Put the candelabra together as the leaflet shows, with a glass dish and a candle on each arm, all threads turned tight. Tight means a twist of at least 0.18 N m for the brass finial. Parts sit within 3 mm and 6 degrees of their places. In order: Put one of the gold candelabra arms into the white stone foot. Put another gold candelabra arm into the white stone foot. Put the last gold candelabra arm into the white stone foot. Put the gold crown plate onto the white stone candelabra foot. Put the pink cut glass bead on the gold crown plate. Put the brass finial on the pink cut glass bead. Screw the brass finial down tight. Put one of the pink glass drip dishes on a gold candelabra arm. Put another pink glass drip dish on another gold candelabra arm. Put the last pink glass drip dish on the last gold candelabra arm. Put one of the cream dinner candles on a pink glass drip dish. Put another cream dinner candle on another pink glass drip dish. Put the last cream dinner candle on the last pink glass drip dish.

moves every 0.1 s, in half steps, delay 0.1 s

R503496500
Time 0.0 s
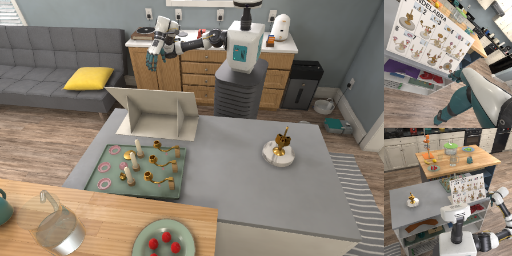C541 R446644551500600500456500410096t515488623i521606624m504606625r487607622l472604602e456655628

hold
Ri501500500r500489501l500498501
Ri502500500m501500500r500458494l502476507
Rm502500500r502436467l506446496
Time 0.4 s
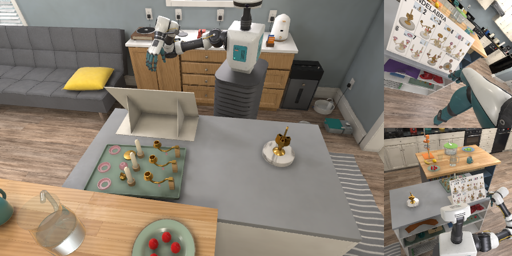C541 R446645551500600500456500410096t515488623i521606624m504606625r487605622l472604602e456654628

Rm502500500r503448447l507438468
Ri501500500r502475456l504461454
Rl502488462
hold
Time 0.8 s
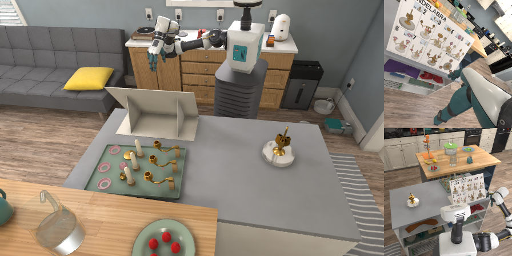C541 R446645551500600500456500410096t515488623i523605624m506606625r490540572l478538570e456654628

Rr500501495l501500494
R504492499l500500498
R504482499e501492499
R503472500e503484497
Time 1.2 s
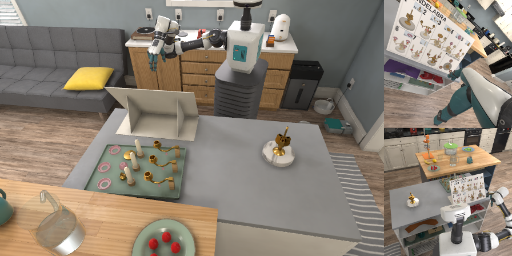C541 R446644551500600500456500410096t515488623i524605624m506606625r490540567l479539560e456655627

R503460503499500501500e506476494
R504456501e507480479
R503446500e508478466
R504448499e510474470
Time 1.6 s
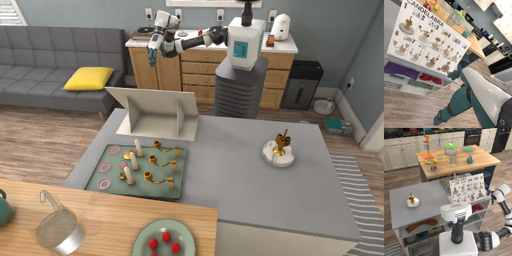C541 R446636551500600499456499410096t515488623i524605624m506606625r490540567l478539560e457651624

R504456499e510472482
R503458500e508470489
R503458500e508468491
R503458500e508466494
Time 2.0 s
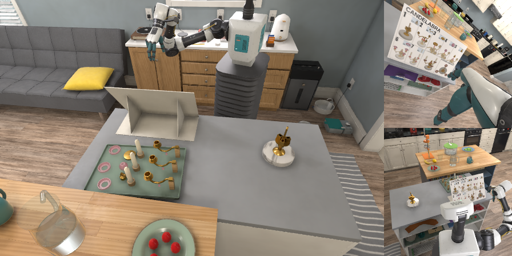C541 R446627551500600499456499410096t515488623i524605624m506606625r490540567l478539560e459646618

R504456499e510464493
R503456500e508462497
R503458500e507462501
R503456500e506460506
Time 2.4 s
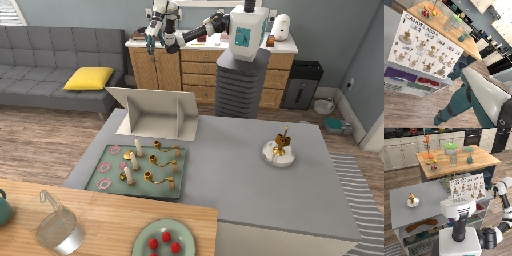C541 R446620551500600499456499410096t515488623i524605624m506606625r490540567l478539560e461639615

R503450500e504454507
R504444501499500501500e503450508
R506440503e502448513
R507440504499500501500e502446513
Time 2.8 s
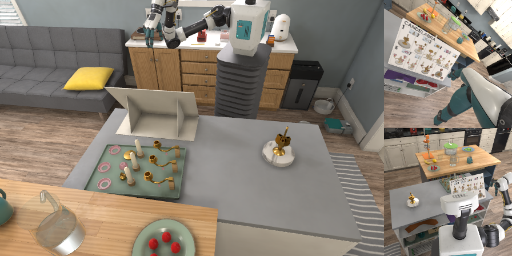C541 R446609551500600499456499410096t515488623i524605624m506606625r490540567l478539560e462631615

R506436503499500501500e499444513
R506436503499500501500e499444513
R506438503499500501500e499444513
R504442501e499446513
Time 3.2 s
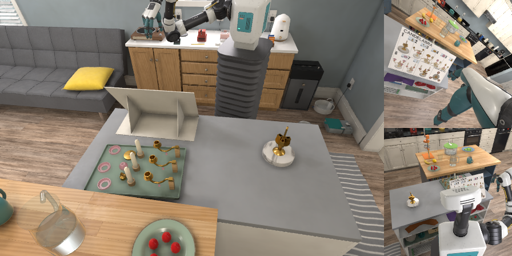C541 R447597552499600497456497410096t515488623i524605624m506606625r490540567l478539560e463620615

R504442501e499446513
R504444501e499448513
R504448501499500501500e499450513
R504458499e499458513
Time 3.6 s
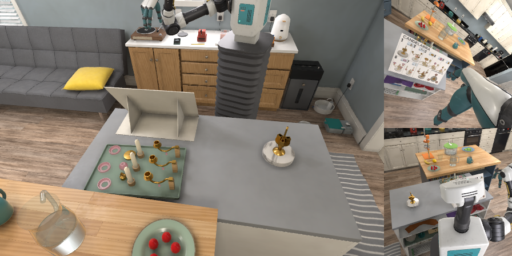C541 R447587553499600497456496410096t515488623i524605624m506606625r490540567l478539560e463609616

R504470499e499464521
R503480500e497474520
R503488500e499486516
Re500494508
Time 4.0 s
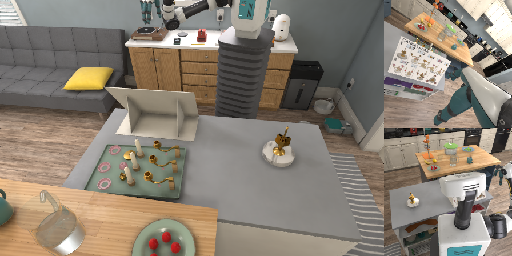C541 R447581553498600496456496410096t515488623i524605624m506606625r490540567l478539560e463602618

hold
hold
R501498499t500501500i500499500m500499500
R493506499500498500500t500512501i500485501m500488500
R482520499500494500500i500485501
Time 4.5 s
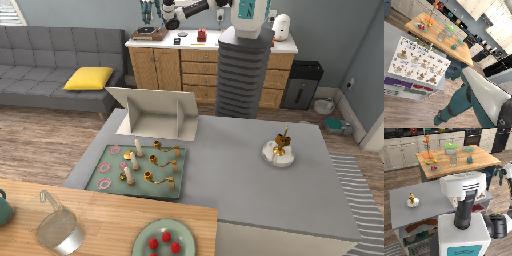C541 R447582553498600496456496410096t515488623i524605624m506606625r490540567l478539560e463602618

R465536499500490500500t500514501i500487500m500488500
R452548498500486500500t500511500i500489500m500488500
R442560496500482500500t500512500i500488500m500488500
R436568493500480500500t500513500i500488500m500488500
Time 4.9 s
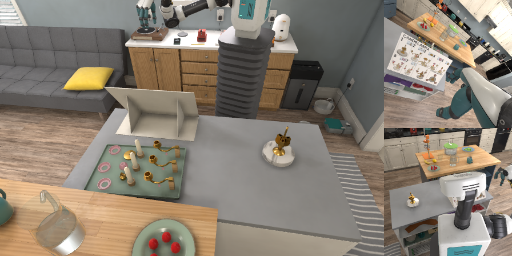C541 R440589552499600497462496407071t515504625i524588625m506591625r490540567l478539560e462601628

R433572493499480501500t500511500i500495500m500489500
R435568492499482501500t500503500i500496500m500495500
R443558495499484501500t500502500m500495500
R455548495499486501500m500499500
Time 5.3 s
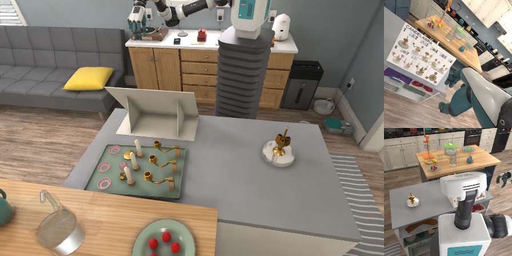C541 R426604551500600496475496403046t515516624i524577625m506577625r490540567l478539560e463603633

R469534497499490501500t501511498i500495499m500494498r500500498l501500498
R482522499501494501500t500503500i500498500m500498500r500500499l501500500
R492508500t501511499i500495500m500494499r500500498l500500498
Rt499496501i500502501m500502501r500500501l500500501
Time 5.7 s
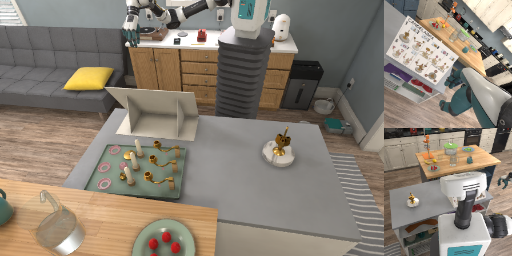C541 R419612550500600496483496402036t516522624i524573625m506573624r490540566l479539559e464606630

hold
Rr500500501
hold
hold
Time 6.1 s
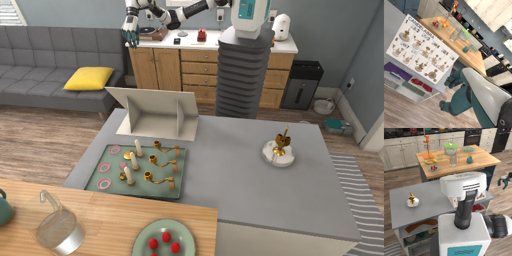C541 R418613550499600497483496401040t515519625i524574626m506575625r490540566l479539560e464606629

hold
R506492500
hold
R506492500
hold
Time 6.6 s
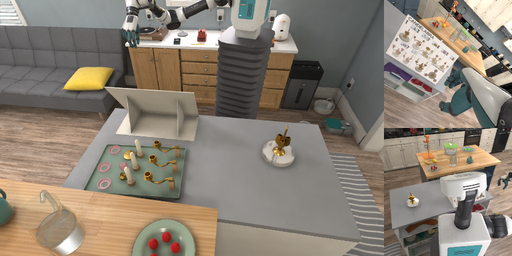C541 R418612550499600497483496402041t515518625i524575626m506575625r490540566l479539560e464606629

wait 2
B500499501
B499497504
R501496501 B499494508
B498491513
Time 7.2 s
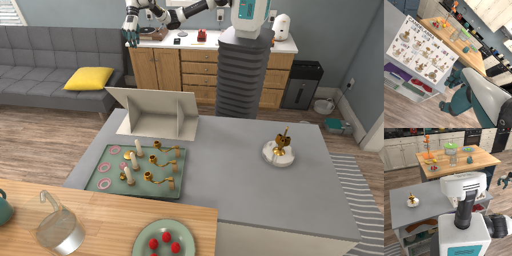C541 R419612550499600497484496401041t515518625i524575626m506575625r490540566l479539560e463606629

B498488517
B497485521
B497482525
B496480529
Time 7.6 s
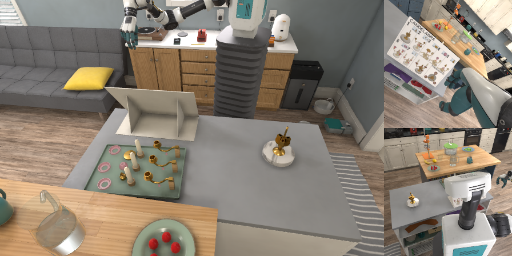C541 R417612545500600497488496401041t515518625i524575626m506575625r490540566l479539560e459606626

B496477532
B495474536
B495472540
B495470543
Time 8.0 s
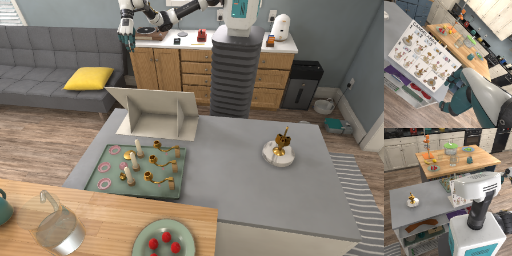C541 R417612537500600496496496400041t515518625i524575626m506575625r490540566l479539560e450606620

B495467546
B494464549
B494463552
B494461555
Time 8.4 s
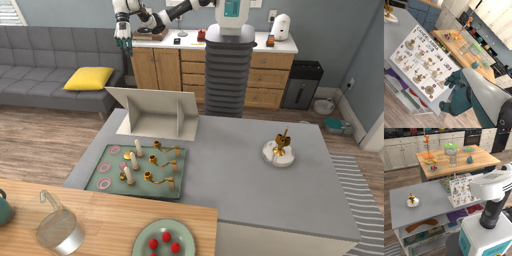C541 R416612522500600497511497401041t515518625i524575626m506575625r490540566l479539560e438606610

B494459557
B493457560
B493457561
B493455563
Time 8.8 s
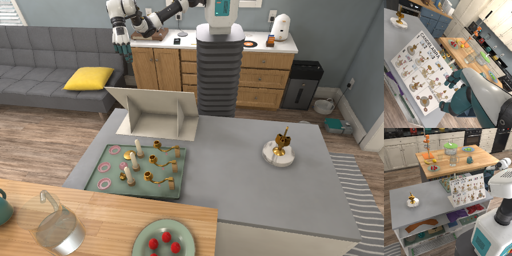C541 R419612505501600497528496404041t515518625i524575626m506575625r490540566l479539560e425606595

B493455563
B493453565
B493453565
B493452567
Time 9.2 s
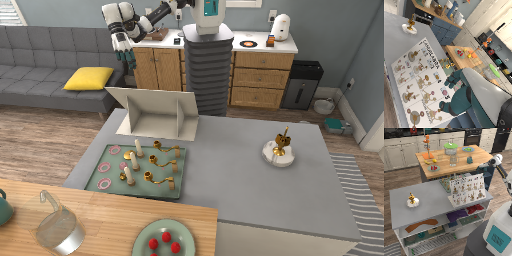C541 R425612486502600497546496411041t515518625i524575626m506575625r490540566l479539560e414606576

B493452567
B493452567
B493453566
B493453566
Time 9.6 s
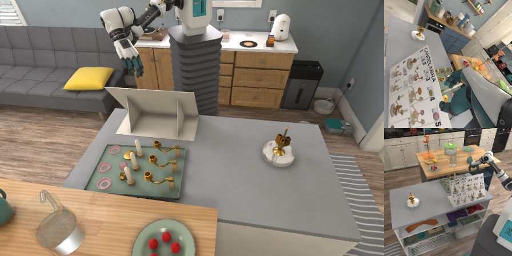C541 R434612471502600497561496420041t515518625i524575626m506575625r490540566l479539560e407606555

B493453566
B494454565
B494455563
B493456561
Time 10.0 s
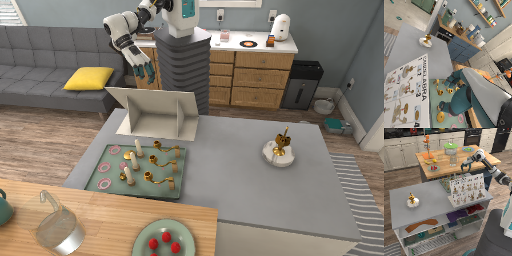C541 R447612455503600498575496434041t515518625i524575626m506575625r490540566l479539560e404606532

B493458559
B494459557
B494460556
B494462554
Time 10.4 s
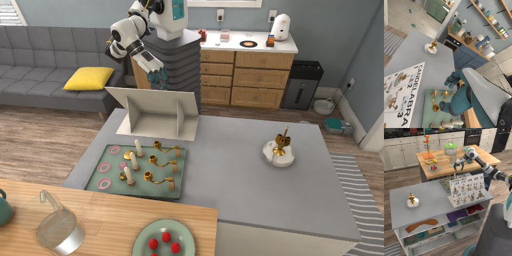C541 R463612442503600498587496450041t515518625i524575626m506575625r490540566l479539560e405606512

B494465550
B494466547
B495468544
B495471541
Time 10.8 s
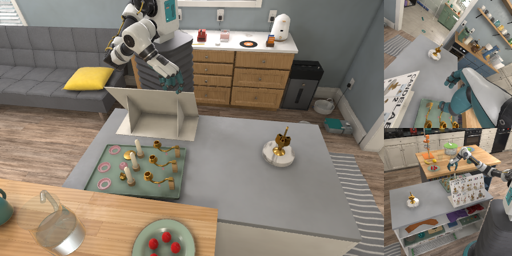C541 R477612435503600499593497464041t515518625i524575626m506575625r490540566l479539560e409606495

B495474537
B496476534
B497478530
B497481526
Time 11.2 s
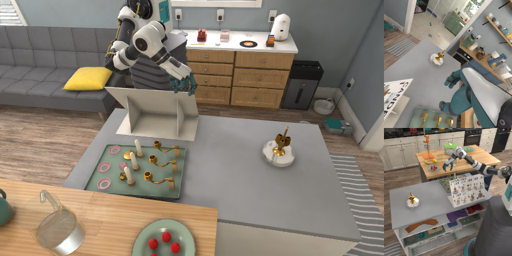C541 R488612431503600499597496475041t515518625i524575626m506575625r490540566l479539560e413606482

B497485522
B497488518
B498490514
B499493510
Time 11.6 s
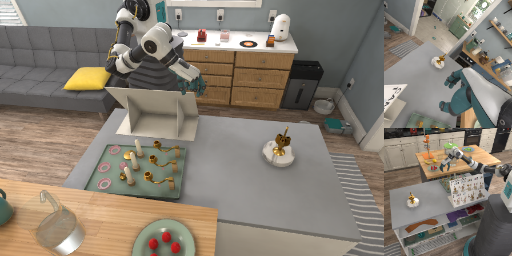C541 R495612429503600500598497482041t515518625i524575626m506575625r490540566l479539560e417606475

B499496506
hold
hold
hold
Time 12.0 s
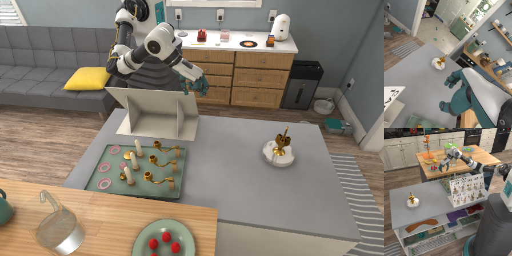C541 R497612428503600500599497484041t515518625i524575626m506575625r490540566l479539560e418606473

hold
hold
R489508494
R476522487500502500500
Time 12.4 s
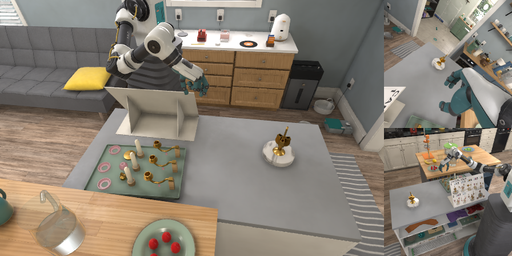C541 R497612429503600499599496484041t515518625i524575626m506575625r490540566l479539560e418606473

R460538478
R449550472500504500500
R440560466
R435564464499504501500
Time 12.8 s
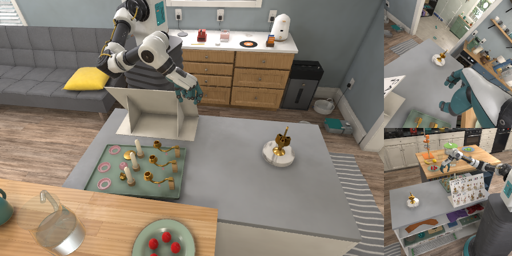C541 R490620424503600500598497482042t515518625i524575626m506575625r490540566l479539560e406602473

R435566461500504503500
R436566462500504503500
R436568462500504500500
R435566461500504500500
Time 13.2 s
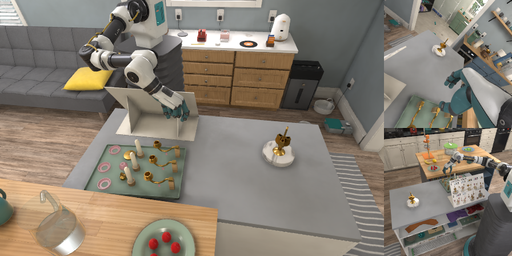C541 R477634416502600500598498480042t515518625i524575626m506575625r490540566l479539560e394592473

R433566459499504501500
R433568462500504503500
R433570462500506503500
R436566465
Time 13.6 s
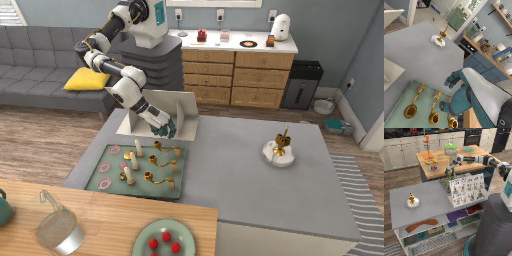C541 R466646408501600499597498478042t515518625i524575626m506575625r490540566l479539560e391591474

R445562471499504501500
R457556478
R476548490
R492534500501500501500
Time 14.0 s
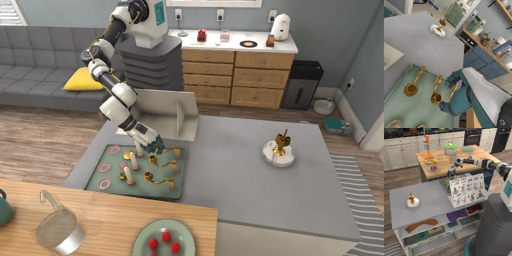C541 R453662399501600500597499474042t515518625i524575626m506575625r490540566l479539560e394600475

R499518504
hold
hold
hold
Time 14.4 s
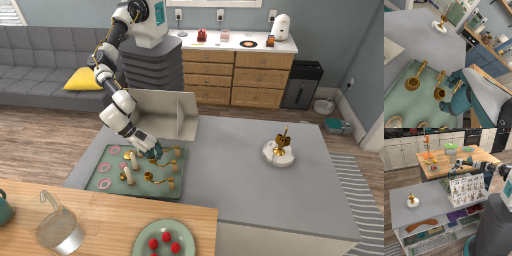C541 R452667399500600501597500475042t515518625i524575626m506575625r490540566l479539560e398604476

R500508506
R501522507
R503528508
R503524508
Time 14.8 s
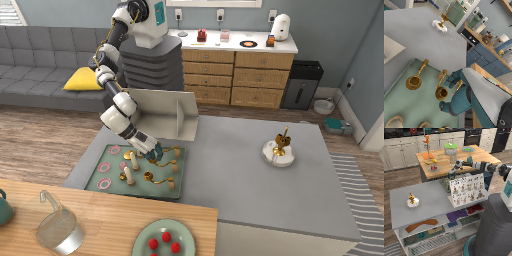C541 R452670399500600501597500474042t515518625i524575626m506575625r490540566l479539560e399606476

hold
hold
R501496504
hold
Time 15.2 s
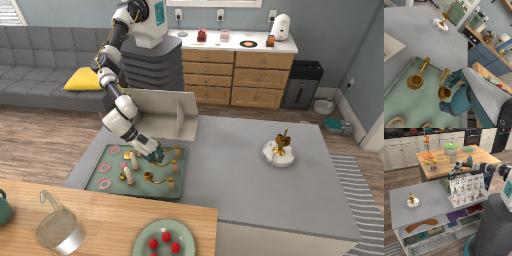C541 R452673399500600501597500475042t515518625i524575626m506575625r490540566l479539560e400608477

hold
Rt500514500i500487500m500488500
hold
Ri500492500m500489500
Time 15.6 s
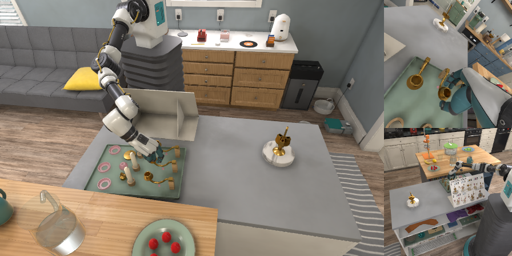C541 R452673399500600501597500474038t515520625i524573626m506573626r490540566l479539560e401608477

Rt500501499i500497499m500498499
Rt501511497i499493498m500494497r500500498l500500499
Rt502520493i498488496m500490495r500500497l501500497
Rt503527490i498485495m500486494
Rt503528490i498485495m500485494r500500497
Ri497484495r500500497l501500498
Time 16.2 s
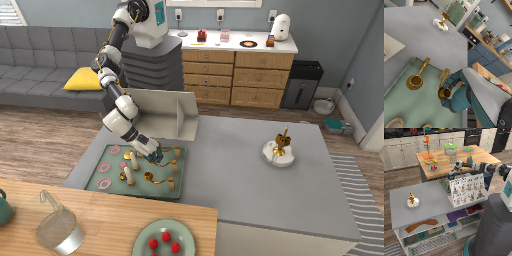C541 R452673399501600500597500474022t515529624i524564626m506567626r490540564l479539557e401608477

Rt502526490l500500498
Rt502525491i497485495r500500497l500500498
Rt502523492i498486495m499486494l500500498
R497496506500500494500t502522492m499487494r500501497l500501498
